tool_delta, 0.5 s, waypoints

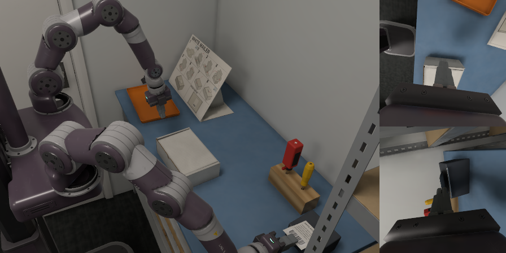R 314 849 524, 84 24 48, -20 97 -12, 0. L -105 797 1076, 11 99 5, 88 -12 46, 0. Base. Camera 956, 1 63 78, 100 -1 0

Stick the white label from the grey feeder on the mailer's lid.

R497467440500498500499 L481527513507500499500 B500500500
